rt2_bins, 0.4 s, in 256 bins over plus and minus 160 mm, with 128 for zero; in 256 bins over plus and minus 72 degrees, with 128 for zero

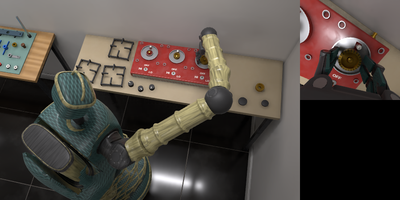R 817 -186 897, 0 -1 -100, 67 -74 0, 71. Base. Camera -60 -636 2482, 27 31 -91, 63 -77 -8

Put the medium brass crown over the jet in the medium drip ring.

0 128 127 145 128 128 128 94 128 128 128
